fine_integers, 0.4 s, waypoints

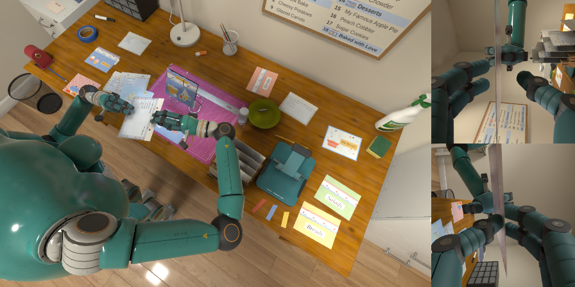R 365 -108 315, -35 94 0, 1 0 100, 0, tips 0 -7 144, 12 6 146, -12 6 146. L 347 -6 290, 8 -98 20, 12 -19 -98, 30, tips 0 24 146, 12 -23 147, -12 -23 147. Base. Camera 212 -457 948, 28 20 -94, 54 -84 -1
36543,-10784,31484,3653,-20202,-20238,0,0,-726,14421,1152,607,14618,-1152,600,14617,34737,-619,29019,258,19075,-23153,2953,0,2399,14565,1152,-2264,14674,-1151,-2264,14674,0,0,0

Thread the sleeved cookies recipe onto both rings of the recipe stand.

36532,-10766,31476,3646,-20198,-20238,16,0,-7,14110,1152,-164,14244,-1151,-172,14243,34737,-637,29027,243,19109,-23115,2033,0,1899,14564,1152,-1764,14674,-1152,-1764,14674,-1,-11,0
